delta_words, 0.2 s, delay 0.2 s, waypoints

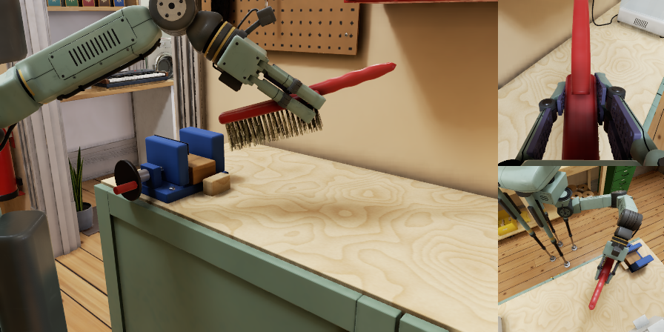R 90 134 710, 83 56 -6, -7 -1 -100, 35. Camera 325, 0 32 95, 100 1 0

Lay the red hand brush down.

R right 15 down 17 near 3 ccw 9 tipleft 3 close 10
